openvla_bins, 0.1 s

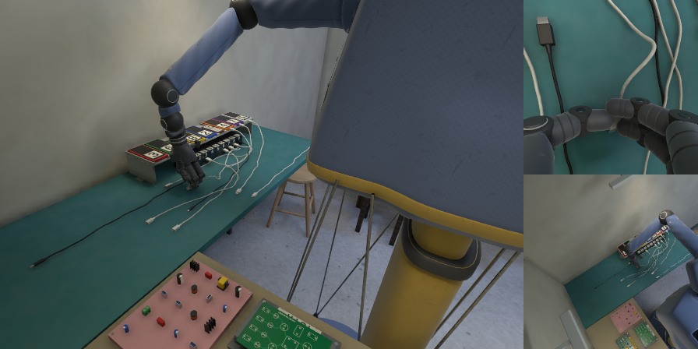R -272 37 1135, 15 85 50, 73 25 -64, 0, tips 0 -9 155, 15 3 156, -15 18 165. Base. Camera 629, 5 -87 -49

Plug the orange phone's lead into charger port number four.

123 133 122 122 119 129 0 128 128 128 128 128 128 128 128 128 128 128 128
